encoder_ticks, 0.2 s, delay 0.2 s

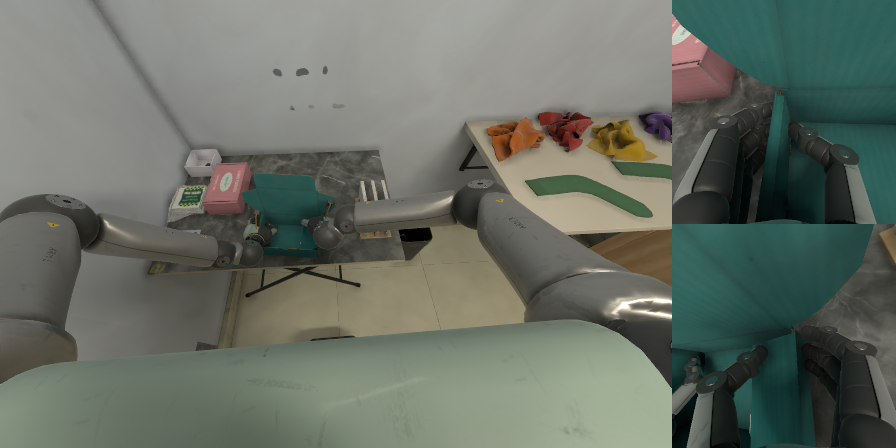R joints 64 18 -105 92 -28 -57 -122, 581 28 59, 66 15 -74, -12 -95 -30, 38, tips 0 -28 145, 23 27 146, 0 28 146, -23 31 146. L joints 75 36 -139 96 16 -57 -169, 608 234 33, 81 6 -59, -9 -97 -22, 4, tips 0 12 142, 23 -13 146, 0 -10 145, -23 -5 148. Torso joints 778. Camera 123 -6 752, 54 -4 -84, -8 -100 0
2780,2251,849,3093,1732,1398,660,38,0,-28,145,23,27,146,0,28,146,-23,31,146,2898,2463,468,3139,2234,1395,131,4,0,12,142,23,-13,146,0,-10,145,-23,-5,148,778

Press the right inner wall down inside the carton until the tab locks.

2766,2225,871,3065,1679,1372,666,32,0,-23,143,23,25,146,0,24,146,-23,24,145,2898,2451,432,3124,2292,1410,117,0,0,-6,133,23,-1,141,0,0,141,-23,13,139,778
